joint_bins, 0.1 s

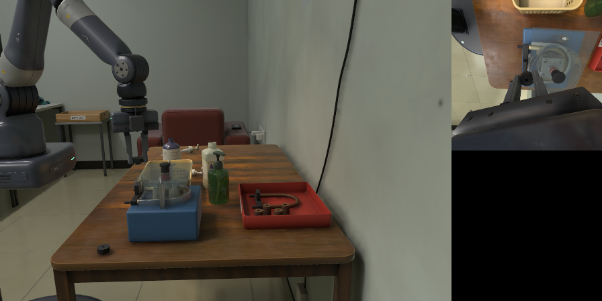R joints 22 35 97 0 48 -131, 443 -155 192, 0 0 -100, 94 33 0, 26. Torso joints 537. Base. Camera 650 -1049 414, 2 97 -23, 100 -3 -2

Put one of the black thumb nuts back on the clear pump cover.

119 130 121 127 133 103 0 128 128 128 128
